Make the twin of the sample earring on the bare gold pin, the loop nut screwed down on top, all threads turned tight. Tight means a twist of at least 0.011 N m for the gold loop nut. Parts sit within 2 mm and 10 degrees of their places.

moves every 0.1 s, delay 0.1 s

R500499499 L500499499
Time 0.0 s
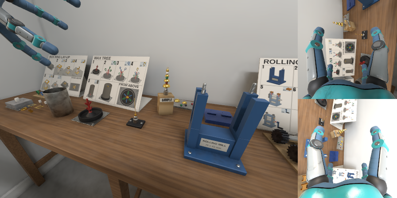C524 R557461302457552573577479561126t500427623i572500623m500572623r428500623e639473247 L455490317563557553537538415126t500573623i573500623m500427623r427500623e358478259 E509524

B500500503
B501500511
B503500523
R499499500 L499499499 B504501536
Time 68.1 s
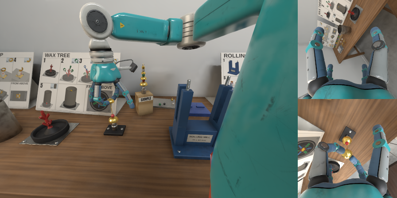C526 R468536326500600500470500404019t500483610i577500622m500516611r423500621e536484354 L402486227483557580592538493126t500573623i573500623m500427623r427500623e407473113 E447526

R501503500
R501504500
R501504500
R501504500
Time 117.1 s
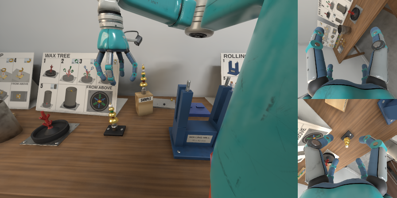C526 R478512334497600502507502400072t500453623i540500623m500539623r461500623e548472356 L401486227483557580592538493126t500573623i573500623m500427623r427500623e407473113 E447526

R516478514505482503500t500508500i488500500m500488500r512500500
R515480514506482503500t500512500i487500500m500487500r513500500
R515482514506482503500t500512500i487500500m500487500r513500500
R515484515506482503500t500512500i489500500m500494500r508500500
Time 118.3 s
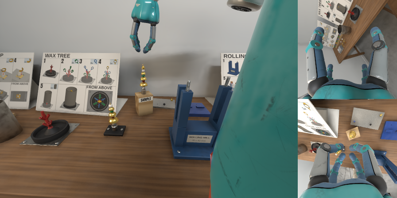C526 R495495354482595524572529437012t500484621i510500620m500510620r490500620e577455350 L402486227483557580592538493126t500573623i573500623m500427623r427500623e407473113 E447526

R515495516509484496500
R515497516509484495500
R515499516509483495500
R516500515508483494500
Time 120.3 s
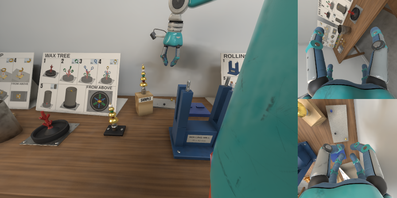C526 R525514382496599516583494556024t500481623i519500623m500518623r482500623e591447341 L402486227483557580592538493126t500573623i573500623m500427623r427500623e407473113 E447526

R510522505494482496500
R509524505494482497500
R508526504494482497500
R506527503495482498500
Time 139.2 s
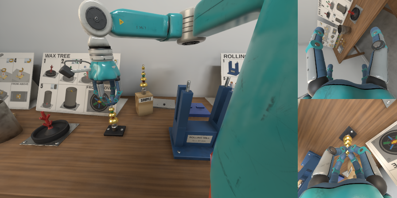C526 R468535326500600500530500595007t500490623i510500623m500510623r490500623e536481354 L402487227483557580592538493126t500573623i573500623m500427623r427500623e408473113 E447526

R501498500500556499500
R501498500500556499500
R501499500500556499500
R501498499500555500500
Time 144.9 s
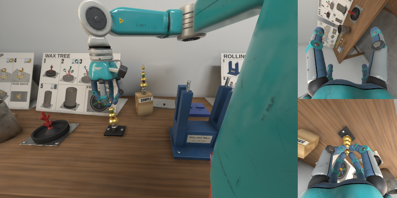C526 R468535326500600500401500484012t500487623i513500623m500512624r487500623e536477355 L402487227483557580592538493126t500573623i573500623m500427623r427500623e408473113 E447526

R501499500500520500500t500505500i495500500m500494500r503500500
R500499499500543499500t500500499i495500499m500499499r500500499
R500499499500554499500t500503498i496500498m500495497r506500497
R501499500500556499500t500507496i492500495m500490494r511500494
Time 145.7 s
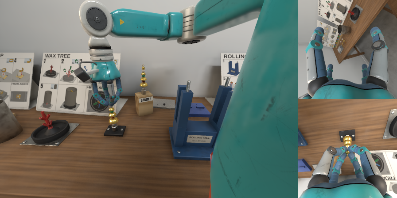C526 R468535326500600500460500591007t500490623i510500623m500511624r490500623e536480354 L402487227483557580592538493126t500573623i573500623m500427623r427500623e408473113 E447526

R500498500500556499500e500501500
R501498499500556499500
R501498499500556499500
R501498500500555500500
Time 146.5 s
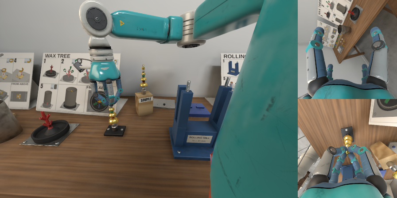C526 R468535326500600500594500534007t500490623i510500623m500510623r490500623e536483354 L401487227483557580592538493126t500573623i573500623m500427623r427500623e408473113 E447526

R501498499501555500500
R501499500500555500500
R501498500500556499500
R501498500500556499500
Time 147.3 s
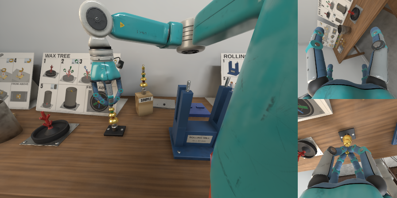C526 R468535326500600500528500404007t500490623i510500623m500510623r490500623e536488353 L402487227483557580592538493126t500573623i573500623m500427623r427500623e408473113 E447526

R501499500500555499500
R501498499500556500500
R501498500500556499500
R501499500500552499500t500506497i493500497m500491496r508500496
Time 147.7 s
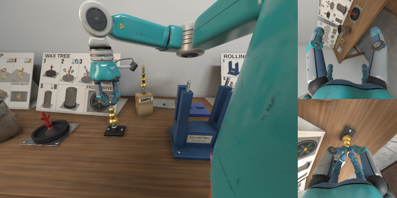C526 R468535326500600500449500414007t500490623i510500623m500510624r490500623e536491352 L402487227483557580592538493126t500573623i573500623m500427623r427500623e408473113 E447526

R501499499501533500500t500502499i498500499m500497499r503500499
R501498499500512500500t500499500i501500500m500501500r499500500
R501499500500502500500t500498500i502500500m500502500r498500500
R501499500t500496500i503500500m500503500r497500500
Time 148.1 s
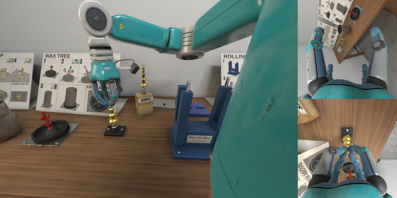C526 R468535326500600500426500433010t500489624i512500623m500512624r488500624e536492352 L402487227483557580592538493126t500573623i573500623m500427623r427500623e408473113 E447526

Rt500495500i504500500m500504500r496500500
Rt500494500i506500500m500507499r494500500
Rm500505499r495500499
hold
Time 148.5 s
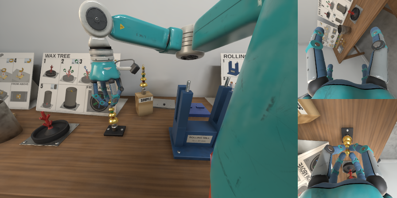C526 R468535326500600500426500433021t500483624i516500623m500517623r483500624e536492352 L402487227483557580592538493126t500573623i573500623m500427623r427500623e408473113 E447526

Rm500501500
hold
hold
R500499499500477500500
R500499499500455500500
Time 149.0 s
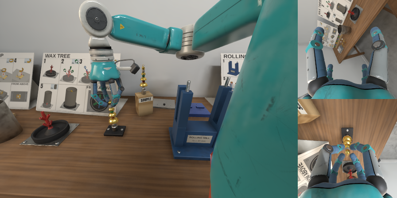C526 R468535326500600500435500424023t500482624i518500623m500518623r482500623e536492352 L402487227483557580592538493126t500573623i573500623m500427623r427500623e408473113 E447526

R500498500500445500500
R501498500500444501500
R501499500500444501500
R501499499500445500500
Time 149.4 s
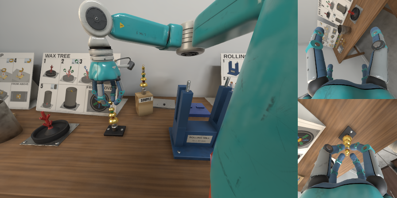C526 R468535326500600500511500401023t500482624i518500623m500518623r482500623e536488353 L402487227483557580592538493126t500573623i573500623m500427623r427500623e408473113 E447526

R500498499500445500500
R500498500500444501500
R500499500500444501500
R501499500500445500500
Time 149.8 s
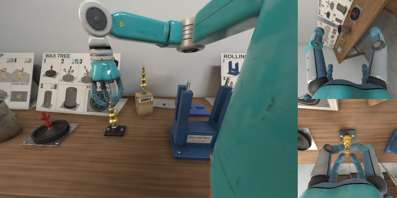C526 R468535326500600500580500440023t500482624i518500623m500518623r482500623e536486353 L402487227483557580592538493126t500573623i573500623m500427623r427500623e408473113 E447526

R500498500500444500500
R500499499500444501500
R501499499500444501500
R501498500500444501500
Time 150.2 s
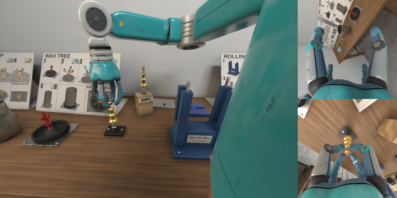C526 R468535326500600500599500517023t500482624i518500623m500518623r482500623e536483354 L402487227483557580592538493126t500573623i573500623m500427623r427500623e408473113 E447526

R500498500500444501500
R500499499500444500500
R501499499500445500500
R501499500500445500500
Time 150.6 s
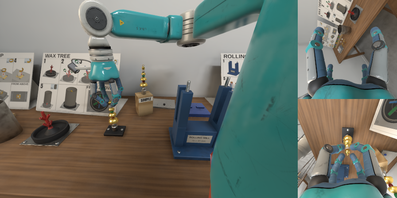C526 R468535326500600500555500583023t500482624i518500623m500518623r482500623e536481354 L402487227483557580592538493126t500573623i573500623m500427623r427500623e408473113 E447526

R501498500500444501500
R500498500500444501500
R500499500500444501500
R500499500500445500500
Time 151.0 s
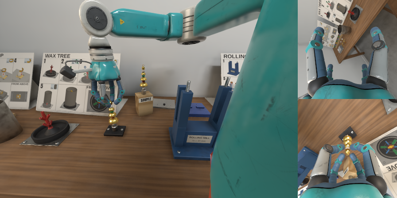C526 R468535326500600500467500594023t500482624i518500623m500518623r482500623e536480354 L402487227483557580592538493126t500573623i573500623m500427623r427500623e408473113 E447526

R500499499500444500500
R500499499500444501500
R501499499500445501500
R501498500500445500500t500505500i496500500m500496500r504500500
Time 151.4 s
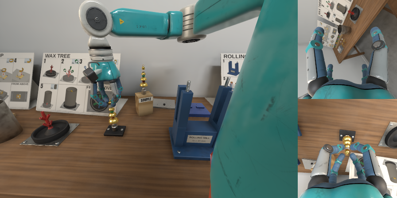C526 R468535326500600500413500550023t500482624i518500623m500518623r482500623e536478354 L402487227483557580592538493126t500573623i573500623m500427623r427500623e408473113 E447526

R501498500500444500500t500506500i495500500m500495500
R500499500500448501500t500506500m500495500r505500500
R501499499500467501500t500506500i495500500m500494500r505500500
R501499499500491500500t500506500i495500500m500494500r505500500
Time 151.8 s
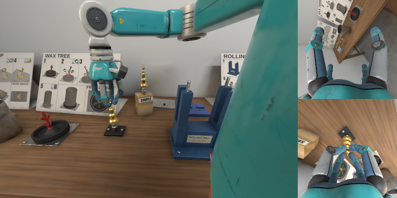C526 R468535326500600500402500483010t500489624i513500623m500513624r487500623e536477355 L402487227483557580592538493126t500573623i573500623m500427623r427500623e408473113 E447526

R500498500500520500500t500501500i495500500m500494500r505500500
R500499500500543499500t500500499i495500500m500499499r501500500
R500499500500554499500t500504498i498500499m500496498r502500499
R501499500500556499500t500508496i494500496m500492495r507500496
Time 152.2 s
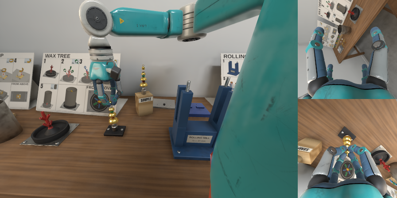C526 R468535326500600500406500533009t500489624i511500624m500512624r488500624e536478354 L402487227483557580592538493126t500573623i573500623m500427623r427500623e408473113 E447526

R501499500500556500500t500511495i490500494m500487494r512500494
R501499500500555500500i489500494
R501499500500555499500r509500495
R500499500500556499500t500509496
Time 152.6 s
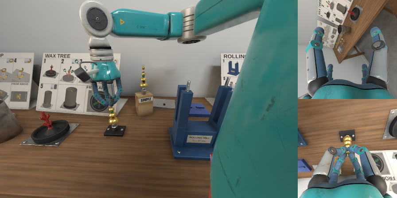C526 R468535326500600500459500591007t500491624i510500623m500511624r490500623e536480354 L402487227483557580592538493126t500573623i573500623m500427623r427500623e408473113 E447526

R501499500500556499500
R501499500500556500500
R501499500500556500500
R501499500500556499500
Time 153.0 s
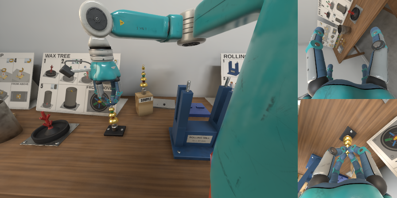C526 R468535326499600500539501592007t500490624i510500623m500511624r489500623e536482354 L402487227483557580592538493126t500573623i573500623m500427623r427500623e408473113 E447526

R501499500500556499500e500501500
R501499499500555499500
R501499499500555499500
R501499499500555499500
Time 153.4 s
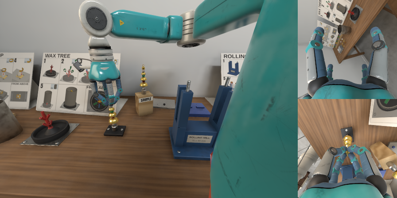C526 R468535326500600500594500535007t500490624i510500623m500511624r489500623e536483354 L402487227483557580592538493126t500573623i573500623m500427623r427500623e408473113 E447526

R502499499500556500500
R501499499500556500500
R501499499500556499500
R501499499500556499500
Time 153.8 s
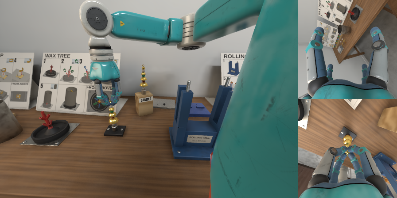C526 R468535326500600500584500446007t500490624i510500623m500510624r489500623e536485353 L402487227483557580592538493126t500573623i573500623m500427623r427500623e408473113 E447526

R501499499500555499500
R501499499500555500500
R501499499500556500500
R501499499500556499500
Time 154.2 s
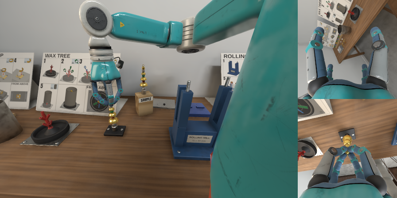C526 R468535326499600500528500404007t500490624i510500623m500510624r489500623e536487353 L402487227483557580592538493126t500573623i573500623m500427623r427500623e408473113 E447526

R501499499500556499500
R501499499500555499500
R501499499500556500500
R500499500500552500500t500507496i493499496m500491495r507499497
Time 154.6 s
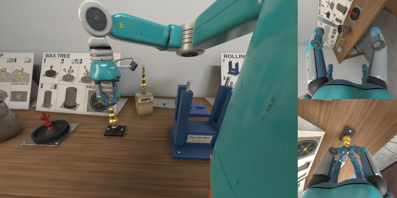C526 R468535326500600500441500419007t500491624i510500623m500511624r489500623e536491352 L402487227483557580592538493126t500573623i573500623m500427623r427500623e408473113 E447526

R500499500500533500500t500502499i498500499m500497499r502500499
Rt500499500i501500500m500501500r499500500
R501499500500502500500t500498500i502500500m500502500r498500500
Rt500497500i503500500m500503500r497500500
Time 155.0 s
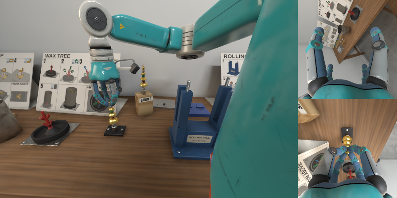C526 R468535326500600500426500432010t500489624i511500623m500512624r488500623e536492352 L402487227483557580592538493126t500573623i573500623m500427623r427500623e408473113 E447526

Rt500496500i504500500m500504500r496500500
Rt500492499i507500500m500507499r492500500
Rt500494499i505500500m500505499r495500500
Rr497500500
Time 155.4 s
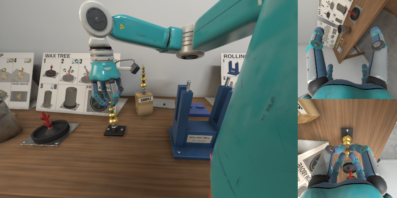C526 R468535326500600500427500432021t500482624i516500623m500517623r482500623e536492352 L402487227483557580592538493126t500573623i573500623m500427623r427500623e408473113 E447526

Rt500499500m500501500
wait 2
R500498499500477500500
R500498499500454500500
R500499500500444501500
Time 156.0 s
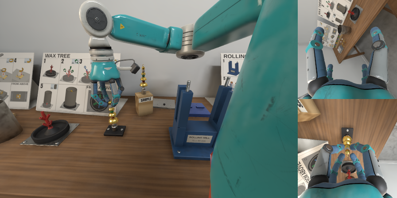C526 R468535326500600500452500412023t500481624i518500623m500518623r481500623e536490352 L402487227483557580592538493126t500573623i573500623m500427623r427500623e408473113 E447526

R500499500500444501500
R501499499500444501500
R501498499500444500500
R500498500500443500500
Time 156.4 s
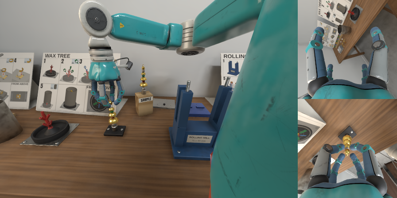C526 R468535326500600500522500402023t500481624i518500623m500518623r481500623e536487353 L402487227483557580592538493126t500573623i573500623m500427623r427500623e408473113 E447526

R500498500500444501500
R501499500500444501500
R501499499500443501500
R500498499500443501500
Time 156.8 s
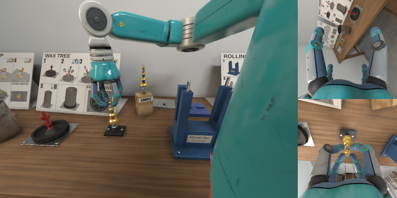C526 R468535326500600500591500460023t500481624i518500623m500518623r481500623e536485353 L402487227483557580592538493126t500573623i573500623m500427623r427500623e408473113 E447526

R500499500500444501500
R501499500500444501500
R501499500500444501500
R500498499500443501500
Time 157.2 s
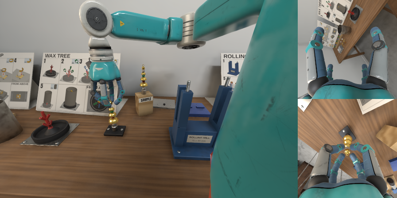C526 R468535326500600500595500530023t500481624i518500623m500518623r481500623e536483354 L402487227483557580592538493126t500573623i573500623m500427623r427500623e408473113 E447526

R500498500500443500500
R501499500500444500500
R501499500500444501500
R500498499500443501500
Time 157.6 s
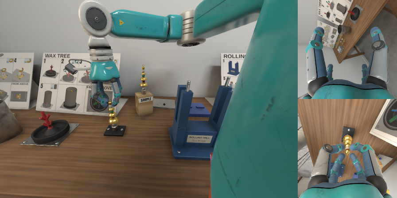C526 R468535326500600500532500595023t500481624i518500623m500518623r481500623e536481354 L402487227483557580592538493126t500573623i573500623m500427623r427500623e408473113 E447526

R500498499500443501500
R500499500500444501500
R501499500500444501500t500505500i496500500m500495500r504500500
R501499499500444501500t500506500i495500500
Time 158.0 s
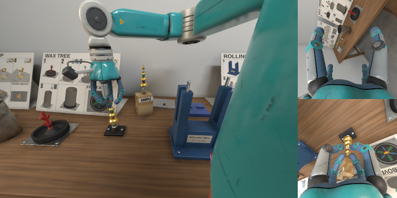C526 R468535326500600500461500592023t500481624i518500623m500518623r481500623e536479354 L402487227483557580592538493126t500573623i573500623m500427623r427500623e408473113 E447526

R500499499500447500500t500506500i495500500m500494500r505500500
R500499500501467500500t500506500i495500500m500494500r505500500
R501499500500491500500t500506500i495500500m500494500r505500500
R501498500500521500500i495500500m500494500r505500500
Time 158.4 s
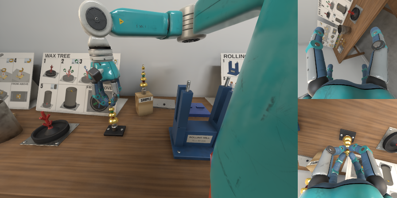C526 R468535326500600500416500554011t500488624i512500623m500512624r487500623e536478354 L401487227483557580592538493126t500573623i573500623m500427623r427500623e408473113 E447526

R501499500500544500500t500500499i494500500m500498499r505500500
R500499500500554500500t500504498i497500499m500496498r502500499
R500499500500556499500t500508496i492500495m500490495r507500496
R501499500500557499500t500512494i486500491m500485492r512500493
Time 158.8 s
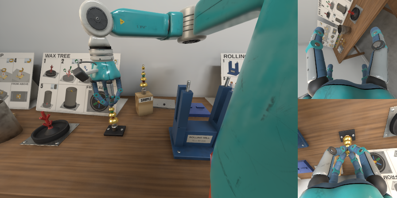C526 R468535326500600500463500593009t500489624i511500625m500512624r489500624e536480354 L402487227483557580592538493126t500573623i573500623m500427623r427500623e408473113 E447526

R501499500500557500500t500513493i483500490m500482490r515500491
R501499500500556500500i484500491
R501499500500556499500
R501499500500556499500
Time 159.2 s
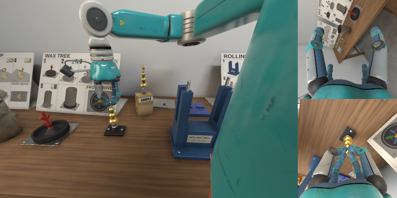C526 R468535326500600500544500590006t500491624i510500623m500510624r490500623e536482354 L402487227483557580592538493126t500573623i573500623m500427623r427500623e408473113 E447526

R501498500500557499500e500501500
R501498499500557500500
R501499499500557500500
R501499499500556499500
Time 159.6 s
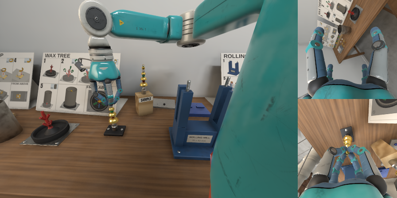C526 R468535326500600500598500518006t500491624i510500623m500510624r490500623e536483354 L402486227483557580592538493126t500573623i573500623m500427623r427500623e408473113 E447526

R501499499500556499500
R501499499500556499500
R501498499500557500500
R501499499500557500500
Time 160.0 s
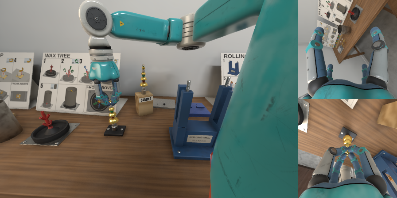C526 R468535326500600500580500440006t500490624i510500623m500510624r490500623e536485353 L402486227483557580592538493126t500573623i573500623m500427623r427500623e408473113 E447526

R501499499500557499500
R501498499500556499500
R501498499500556499500
R501498499500556500500
